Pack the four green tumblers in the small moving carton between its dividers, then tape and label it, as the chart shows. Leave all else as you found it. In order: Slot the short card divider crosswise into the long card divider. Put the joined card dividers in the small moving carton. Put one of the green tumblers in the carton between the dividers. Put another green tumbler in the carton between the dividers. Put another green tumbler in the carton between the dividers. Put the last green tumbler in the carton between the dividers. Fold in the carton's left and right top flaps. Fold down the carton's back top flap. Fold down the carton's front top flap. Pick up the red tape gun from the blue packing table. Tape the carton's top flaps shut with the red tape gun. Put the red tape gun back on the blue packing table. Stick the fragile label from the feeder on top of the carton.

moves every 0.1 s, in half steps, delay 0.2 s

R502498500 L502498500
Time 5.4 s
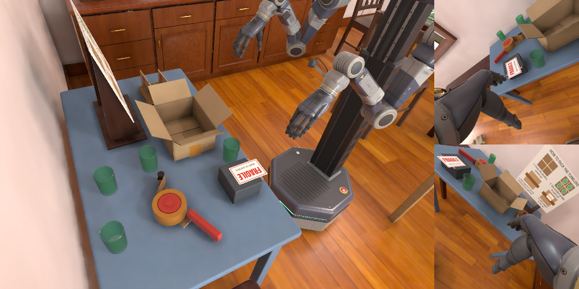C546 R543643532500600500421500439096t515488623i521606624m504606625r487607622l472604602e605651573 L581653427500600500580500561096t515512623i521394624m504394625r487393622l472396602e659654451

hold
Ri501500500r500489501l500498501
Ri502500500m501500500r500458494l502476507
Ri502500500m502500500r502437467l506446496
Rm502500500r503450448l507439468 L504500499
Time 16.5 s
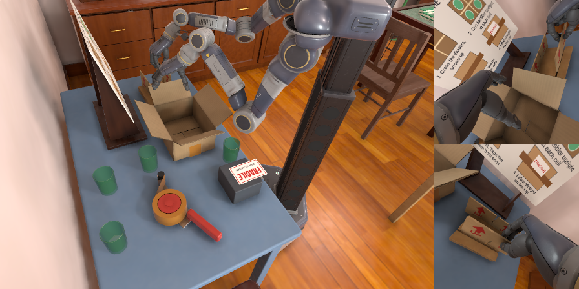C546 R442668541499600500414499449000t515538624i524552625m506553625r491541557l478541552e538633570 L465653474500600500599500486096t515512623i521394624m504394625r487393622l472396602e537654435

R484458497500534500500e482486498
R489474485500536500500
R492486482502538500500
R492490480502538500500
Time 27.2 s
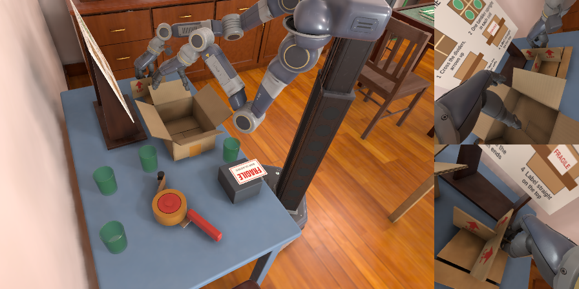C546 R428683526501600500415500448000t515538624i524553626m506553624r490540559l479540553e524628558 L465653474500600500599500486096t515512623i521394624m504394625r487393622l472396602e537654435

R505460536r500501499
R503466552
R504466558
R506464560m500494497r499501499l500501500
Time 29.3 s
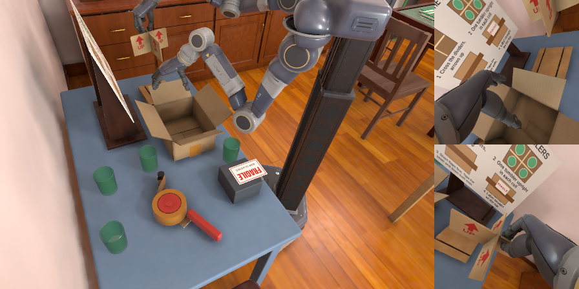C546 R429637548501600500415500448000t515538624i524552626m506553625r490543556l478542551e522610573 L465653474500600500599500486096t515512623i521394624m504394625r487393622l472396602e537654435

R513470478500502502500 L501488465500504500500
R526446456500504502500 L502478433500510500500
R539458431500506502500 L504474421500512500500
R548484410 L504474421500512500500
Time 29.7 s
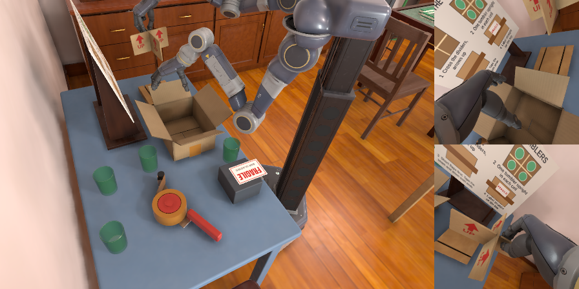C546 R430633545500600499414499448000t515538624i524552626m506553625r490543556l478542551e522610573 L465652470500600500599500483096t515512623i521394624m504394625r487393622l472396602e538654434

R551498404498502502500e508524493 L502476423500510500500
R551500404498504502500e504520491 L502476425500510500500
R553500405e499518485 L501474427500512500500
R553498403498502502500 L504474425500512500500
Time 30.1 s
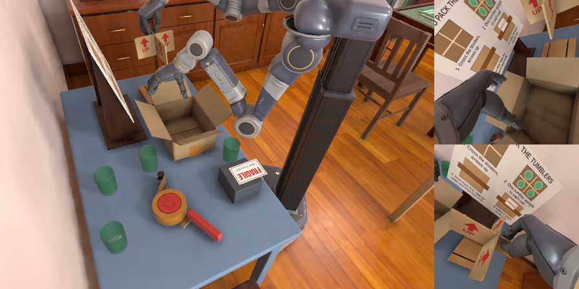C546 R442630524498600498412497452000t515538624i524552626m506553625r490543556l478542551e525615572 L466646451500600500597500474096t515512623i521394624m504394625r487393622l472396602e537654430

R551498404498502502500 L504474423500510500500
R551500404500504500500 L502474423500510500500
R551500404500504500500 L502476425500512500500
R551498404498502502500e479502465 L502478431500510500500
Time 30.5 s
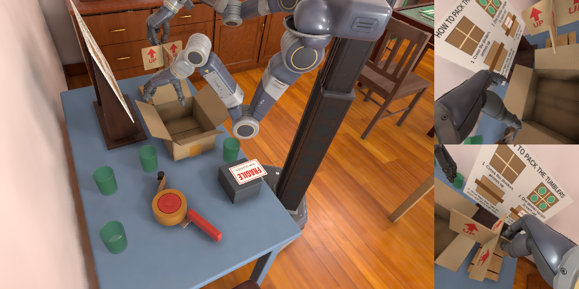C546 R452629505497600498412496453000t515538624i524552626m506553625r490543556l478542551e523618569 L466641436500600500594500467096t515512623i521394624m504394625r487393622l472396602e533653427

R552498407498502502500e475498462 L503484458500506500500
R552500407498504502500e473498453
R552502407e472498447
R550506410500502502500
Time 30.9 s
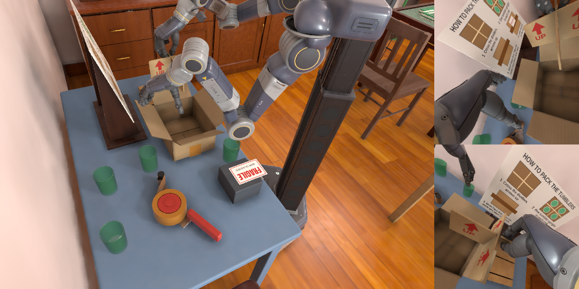C546 R463630484496600497411495456000t515538624i524552626m506553625r490543556l478542551e519619561 L466637424500600501592501461096t515512623i521394624m504394625r487393622l472396602e527650423

R542526425500502502500
R533550442498504502500
R522566466
R511574488e524536503
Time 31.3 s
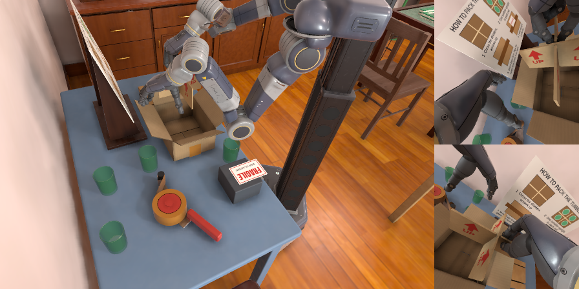C546 R473636464494600496409493458000t515538624i524552626m506553625r490543556l478542551e514621547 L466637424500600500592500461096t515512623i521394624m504394625r487393622l472396602e527650423

R504578501e528534512
R502572502
R502542502
hold
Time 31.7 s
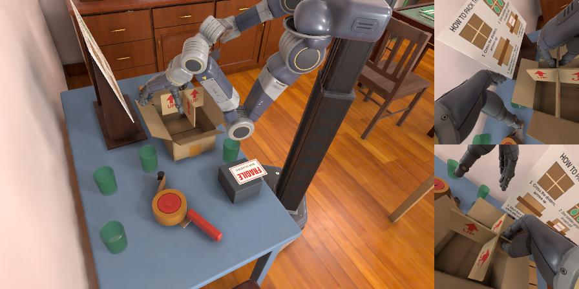C546 R474651463494600496409493459000t515538624i524552626m506553625r490543556l478542551e519627548 L466637424500600500592500461096t515512623i521394624m504394625r487393622l472396602e527650423

R502498500
hold
R502498500500502502500
hold
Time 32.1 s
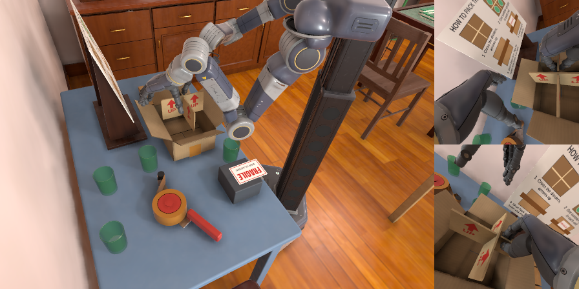C546 R474654463494600496409493459000t515538624i524552626m506553625r490543556l478542551e521630548 L466637424500600500592500461096t515512623i521394624m504394625r487393622l472396602e527650423

R504500501500500500500 L504498501
hold
L504498501
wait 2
R504510503m499495498
R505522505
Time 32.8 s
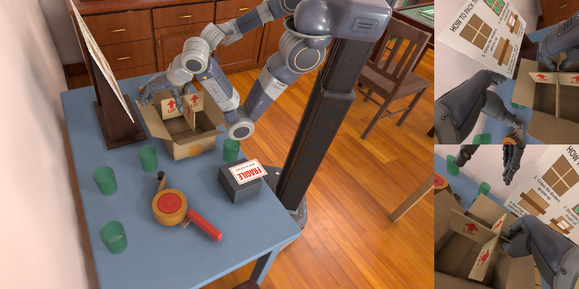C546 R474654463494600496409493459000t515538624i524552626m506553625r490543556l478542551e521630548 L466637424500600500592500461096t515512623i521394624m504394625r487393622l472396602e527650423

R503528505
R502530502
R502538500
R502548500e518514504
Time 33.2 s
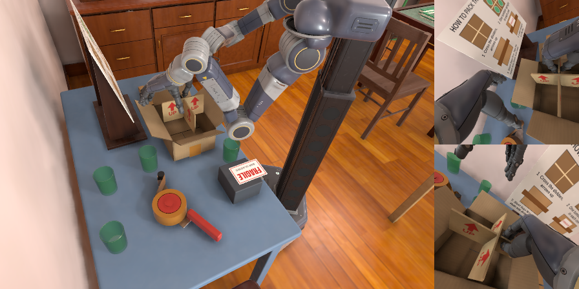C546 R474658463494600496409493459000t515538624i524552626m506553625r490543556l478542551e523632549 L466637424500600500592500461096t515512623i521394624m504394625r487393622l472396602e527650423

R504556501e520516504
R502560502e522520503
R502562500e522520501
R502560500
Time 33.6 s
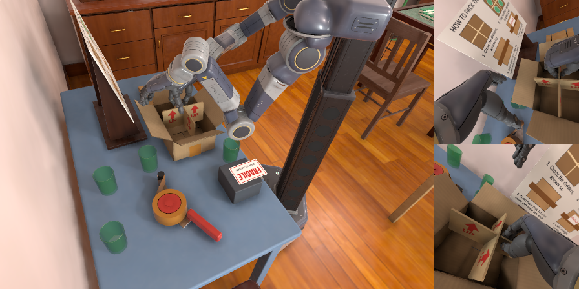C546 R474669463494600496409493459000t515538624i524552626m506553625r490543556l478542551e527636549 L466637424500600500592500461096t515512623i521394624m504394625r487393622l472396602e527650423

R504548501
R504532503
R502514500
R502504500
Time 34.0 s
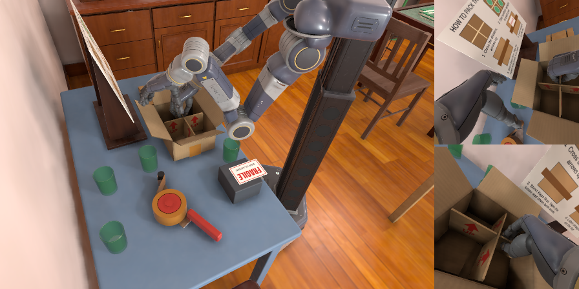C546 R474682463494600496409493459000t515538624i524552626m506553625r490543556l478542551e532640549 L466637424500600500592500461096t515512623i521394624m504394625r487393622l472396602e527650423

hold
hold
hold
hold
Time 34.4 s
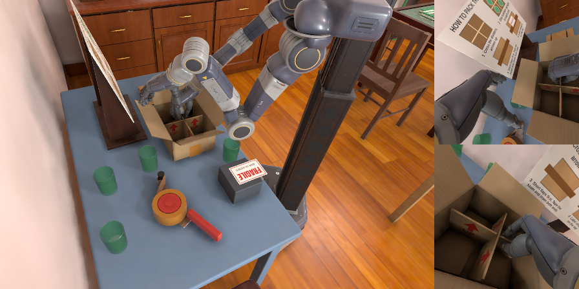C546 R474684463494600496409493459000t515538624i524552626m506553625r490543556l478542551e533641549 L466637424500600500592500461096t515512623i521394624m504394625r487393622l472396602e527650423

R502498502
hold
R502498502
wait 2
Rt502511496i498494497m500496498
Rt501504499i500498499m500499499
Rt500499500i500501500m500501500
Rt500498500i500502500m500502500
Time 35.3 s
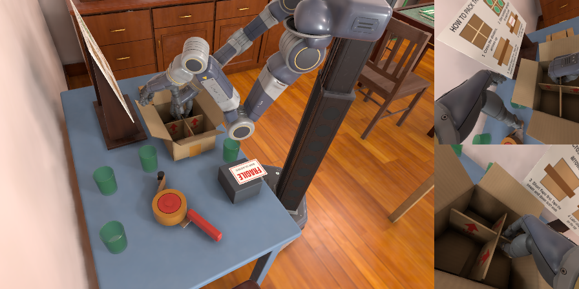C546 R474684464494600496409493459000t515538624i524552626m506553625r490543556l478542551e533641549 L466637424500600500592500461096t515512623i521394624m504394625r487393622l472396602e527650423

Rt500497500i500503500m500503500
Rt500496500i500504500m500504500
Rt500493500i500510500m500507500r500498504l501498503
Rt500496500i500508500m500506500l500499503
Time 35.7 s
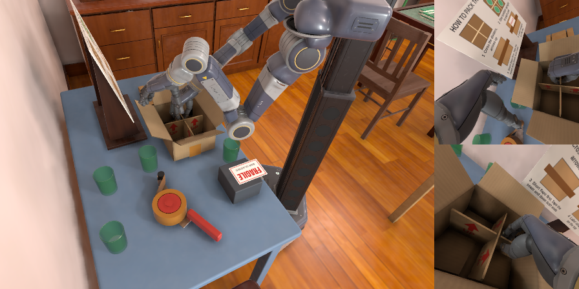C546 R474684464494600496409493459004t515536624i524555626m506556625r490543556l478542551e533641549 L466637424500600500592500461096t515512623i521394624m504394625r487393622l472396602e527650423

Rr500498507l500499504
Rr500500504l500499502
Rr500500504l501498504
Rr500500502l501499504
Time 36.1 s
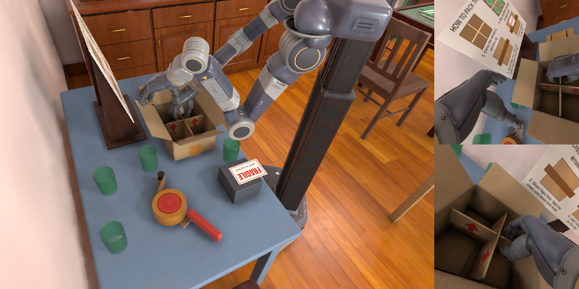C546 R474684464494600496409493459017t515531624i524563626m506563625r490541560l478541554e533641549 L466637424500600500592500461096t515512623i521394624m504394625r487393622l472396602e527650423

Rr500500502l501499503
Rr500500502l500500502
Rl500500501
Rr500499501
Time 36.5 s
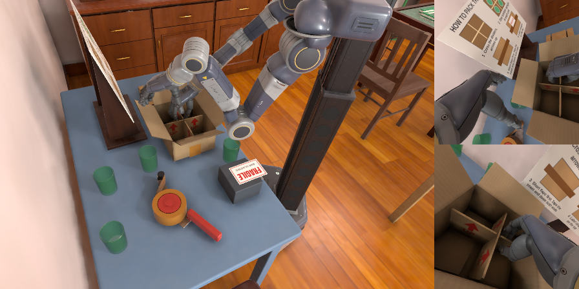C546 R474684464494600496409493459018t515531624i524564626m506563625r490541565l479539559e533641549 L466637424500600500592500461096t515512623i521394624m504394625r487393622l472396602e527650423

Lr500502500
Li501500500m501500500r500520501l501508504
Li502500500r501551487l503537506
Li502500500m502500500r502562457l507561486
Lr502541448l506553460
Lr502515463l504526456
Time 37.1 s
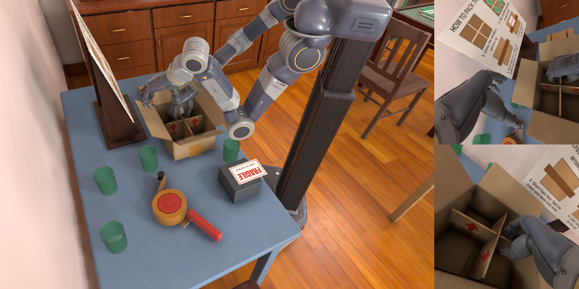C546 R474684464494600496409493459018t515531624i524564626m506563625r490540566l479539559e533641549 L466637424500600500592500461096t515512623i522395624m505394625r488433616l474421609e527650423

Lr501501487l500504474
Ll500500492
R502492500 L496502497t500496501i500507501m500504500r500499496l501499495
R502462500 L472522478500502500500i500508501m500505500
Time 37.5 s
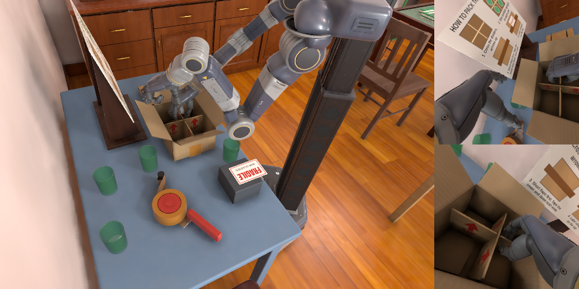C546 R474684464494600496409493459018t515531624i524564626m506563625r490540566l479539559e533641549 L466637424500600500592500461096t515512623i523394624m506394625r490460570l478462564e527650423

R502428500e472476504 L444540455t500496501i501507501m500505500
R500414500e464468505 L432550447500502500500t500494500m500505500r500500499l500500499
R500412500e464468498 L430552444500504502500m500505500
R502412500e464468496 L430550446t500491501i500504500r500500499l500500499
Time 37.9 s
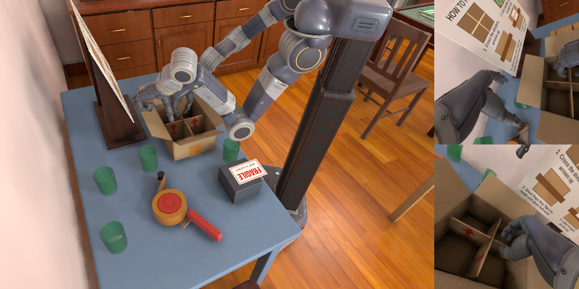C546 R474671464494600496409492459018t515531624i524564626m506563625r490540566l479539560e529637550 L456645416501600501591500459090t515507624i524403626m506400625r490460566l479461560e526649421

R504418501e466468495 L430550446498502502500t500499500i500501500r499500500
R504450501 L430550446498504502500i500499500r499500500
R502484500 L430550446500504502500r500500501
R502498500 L430548446
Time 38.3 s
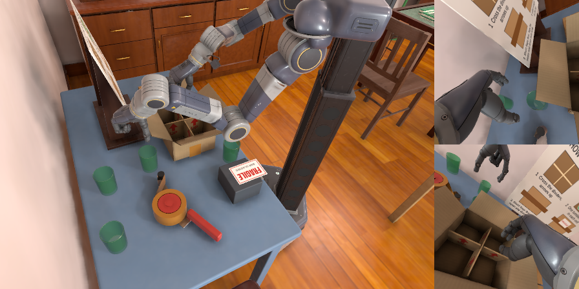C546 R474656464494600495409492459018t515531624i524564626m506563625r490540566l479539560e523632549 L442655406501600500590499457082t515501625i524405626m506403625r490460566l479461559e522647418

L430548446500502502500
L432550445500504502500l500500501
L435546449
L461526469
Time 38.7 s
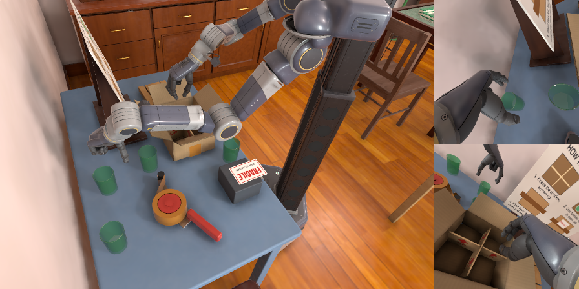C546 R474655464494600496409493459018t515531624i524564626m506563625r490540566l479539560e522631549 L424668392501600501589500454084t515503624i524403626m506403625r490460566l479461559e511637409

L489506492497500504500
hold
hold
hold
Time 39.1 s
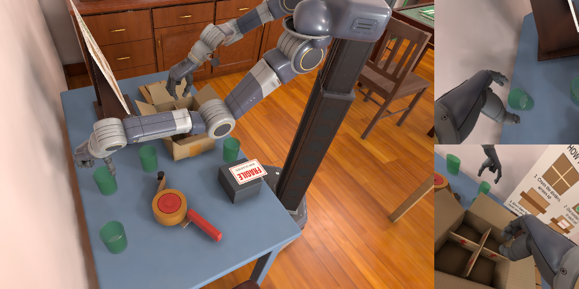C546 R474655463494600496409493459018t515531624i524564626m506563625r490540566l479539560e522631549 L419672388500600500589500454084t515503624i524403626m506403625r490460567l479461560e508633407

L500498500
L500512502
L499538506
L500558508
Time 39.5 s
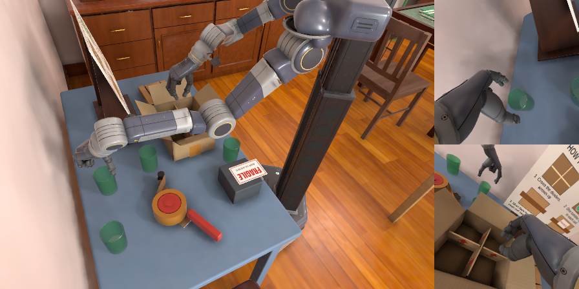C546 R474655463494600496409493459018t515531624i524564626m506563625r490540566l479539560e522631549 L418673388500600500589500454084t515503624i524403626m506403625r490460567l479461560e508633407

L501560504
L502542502
L504518503
hold
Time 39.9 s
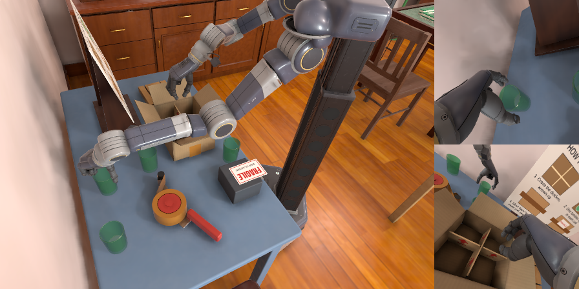C546 R474655464494600496409493459018t515531624i524564626m506563625r490540566l479539560e522631549 L418684389500600500589500454084t515503624i524403626m506403625r490460567l479461560e509634407

hold
hold
L502498500
Lt500495500i500503500m500504500
Lt500494500m500505500
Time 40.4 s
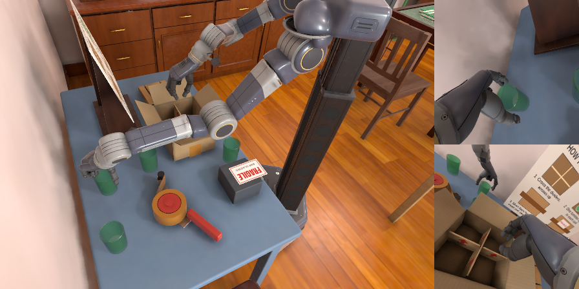C546 R474655464494600496409493459018t515531624i524564626m506563625r490540566l479539560e522631549 L418685389500600500589500454084t515503624i524403626m506403625r490460567l479461560e509635407

Li500503500m500505500
Lt499495500i500503500m500505500
Lt499495500i500503500m500505500
Lt500495500i500503500m500505500
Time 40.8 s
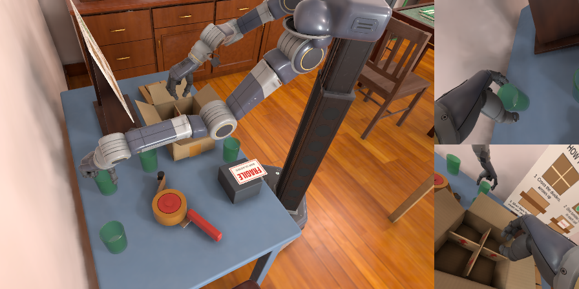C546 R474655464494600496409493459018t515531624i524564626m506563625r490540566l479539560e522631549 L418685389500600500589500454074t516497624i524407626m506408625r490460567l479461560e509635407

Lt500495500i500503500m500505500
Lt500496500i500503500m500505500
Lt500496500i500503500m500505500
Lt500501500i500503500m500505500
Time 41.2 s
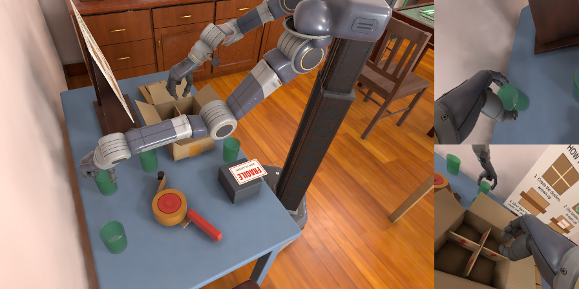C546 R474655464494600496409493459018t515531624i524564626m506563625r490540566l479539560e522631549 L418685389500600500589500454064t515491624i524411626m506415625r490460567l479461560e509635407

Li500503500m501500500
Li500503500
Li500504500m500499500
hold
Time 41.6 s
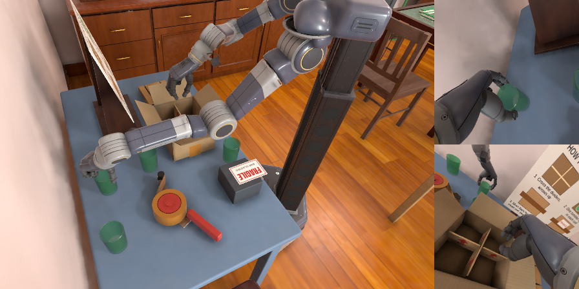C546 R474655464494600496409493459018t515531624i524564626m506563625r490540566l479539560e522631549 L418685389500600500589500454062t515492624i524414626m506417625r490460567l479461560e509635407

Li500504500
Lt500494500i500501500m500503500r500500499l500500499
Lt501489500i499503500m500505499r500500497l500500497
Lt501484499i499506499m500507498l501500497
Lr500500497
Lt501485499i499508499m500508499r500500497l501499498
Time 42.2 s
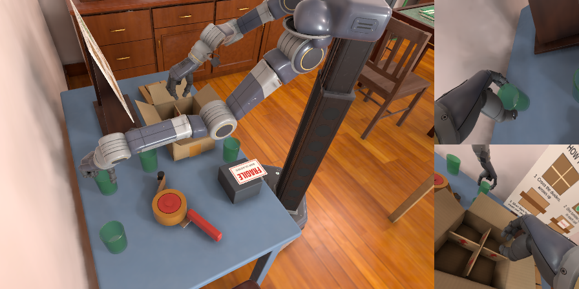C546 R474655464494600496409493459018t515531624i524564626m506563625r490540566l479539560e522631549 L418685389500600500589500454058t515490624i524417626m506418625r490460565l478461558e509635407

Lr500500497l501500498
Lt500486499r500500497l500500498
Lr500500497l500500498
hold
